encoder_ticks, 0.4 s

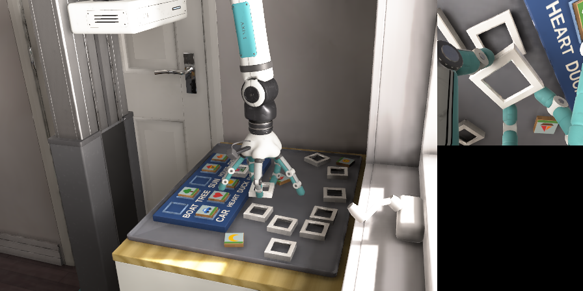R joints 15 71 100 -1 8 -111, 492 -116 74, 0 0 -100, -12 99 0, 61, tips 0 -40 147, 99 -32 140, 22 30 147, -23 31 147, -101 -33 138. Torso joints 936. Camera 790 -1118 612, -35 86 -37, 93 36 -6
2219,2856,3190,2038,2143,783,61,0,-40,147,99,-32,140,22,30,147,-23,31,147,-101,-33,138,936

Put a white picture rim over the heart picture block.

2280,2845,3347,2046,1997,787,47,0,-36,146,98,-32,140,21,26,146,-20,27,146,-98,-32,140,936
